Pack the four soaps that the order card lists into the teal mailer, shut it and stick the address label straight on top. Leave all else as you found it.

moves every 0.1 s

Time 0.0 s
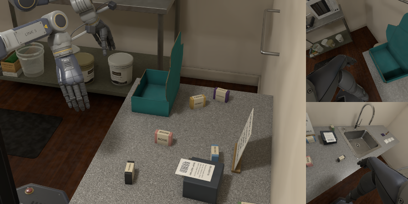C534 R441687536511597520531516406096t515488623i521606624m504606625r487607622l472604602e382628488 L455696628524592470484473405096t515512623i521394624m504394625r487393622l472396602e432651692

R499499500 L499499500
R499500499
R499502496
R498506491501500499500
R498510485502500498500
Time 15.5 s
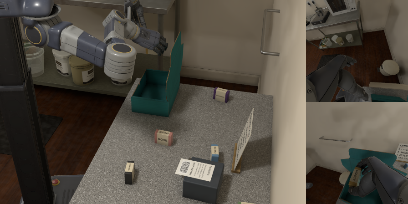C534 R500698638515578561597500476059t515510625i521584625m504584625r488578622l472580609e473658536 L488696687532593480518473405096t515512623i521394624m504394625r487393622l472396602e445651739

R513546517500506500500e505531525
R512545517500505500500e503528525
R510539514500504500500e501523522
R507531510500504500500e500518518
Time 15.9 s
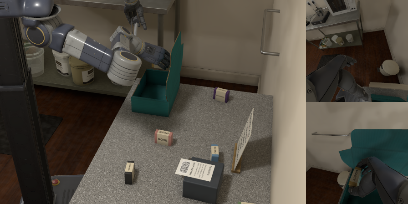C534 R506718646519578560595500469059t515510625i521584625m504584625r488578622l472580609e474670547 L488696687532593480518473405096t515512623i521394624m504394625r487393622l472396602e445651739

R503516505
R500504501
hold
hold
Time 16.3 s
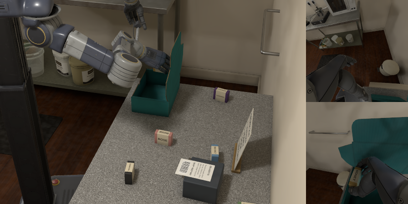C534 R507723648521578560594500467059t515510625i521584625m504584625r488578622l472580609e474673549 L488696687532593480518473405096t515512623i521394624m504394625r487393622l472396602e445651739

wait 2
R500499499
R500499498
hold
R499499499
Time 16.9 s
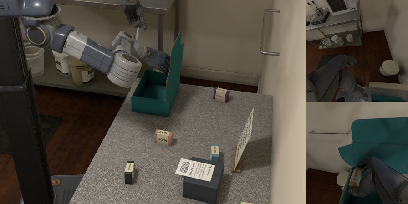C534 R508723647521578560594500467059t515510625i521584625m504584625r488578622l472580609e474673549 L488696687532593480518473405096t515512623i521394624m504394625r487393622l472396602e445651739

hold
hold
R499512499
R500525499e496512504
R500529499500501499500e496513504
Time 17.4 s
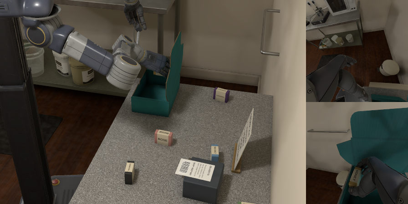C534 R508728647521578559594500467059t515510625i521584625m504584625r488578622l472580609e473676550 L488696687532593480518473405096t515512623i521394624m504394625r487393622l472396602e445651739

R499528499e495514504
R499527499500500500500e494514503
R499526499e494513503
R498521499e496509503
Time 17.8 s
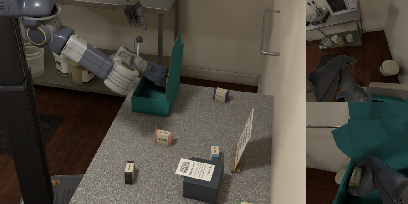C534 R508739647521578559594500466059t515510625i521584625m504584625r488578622l472580609e471682551 L488696687532593480518473405096t515512623i521394624m504394625r487393622l472396602e445651739

R498515499
R499508499
hold
hold
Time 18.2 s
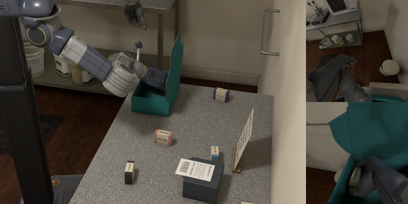C534 R508745647521578559594500466059t515510625i521584625m504584625r488578622l472580609e470684552 L488696687532593480518473405096t515512623i521394624m504394625r487393622l472396602e445651739

hold
Rt500507500i500495500m500497500
Rt501500500i500500501m500499500
Rt500499500i500502500m500502500r500502500l500502500
Rt500498500i500503500m500503500r500503500l500503500
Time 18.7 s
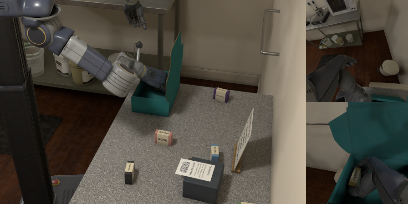C534 R508745647521578559594500466063t515508625i521585626m504586625r488579622l472581609e470684552 L488696687532593480518473405096t515512623i521394624m504394625r487393622l472396602e445651739

Rt500497500i500504500m500504500r500505500l500505500
Rt500495500i500505500m500505500r500510500l500509500
Rr500511500l500511499
Rl500507499
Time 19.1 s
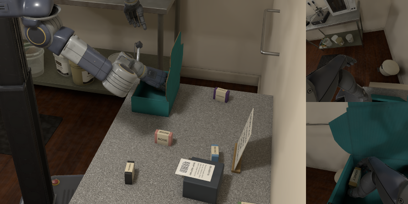C534 R508745647521578559594500466072t515503625i521590626m504591625r488590622l472592608e470684552 L488696687532593480518473405096t515512623i521394624m504394625r487393622l472396602e445651739

hold
hold
R499482500t500495500i500505500m500505500r500505500l500504498
R499463499e508483495
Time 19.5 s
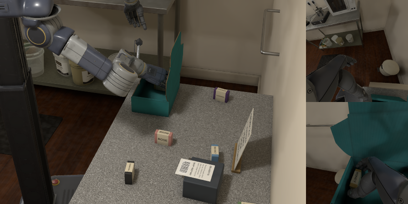C534 R508740648521578559594500466079t515500625i521594626m504594625r488594622l472594607e470683551 L488696687532593480518473405096t515512623i521394624m504394625r487393622l472396602e445651739

R499453498e510476494
R497451495500501500500e509476493
R492461480500505500500e502483485
R487474463500510500500e494492476
